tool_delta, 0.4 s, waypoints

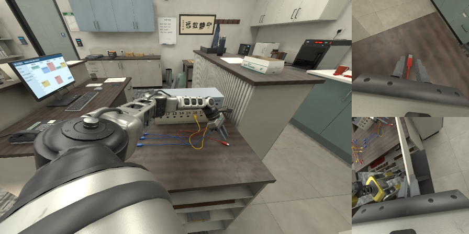R 522 172 -117, -30 82 50, 94 35 0, 4. L 263 451 457, 51 78 -36, -58 0 -82, 28. Base. Head 55 35. Camera 502, 0 57 82, 100 0 0

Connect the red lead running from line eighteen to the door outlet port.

R500499499501500500496 L478501529502500497498
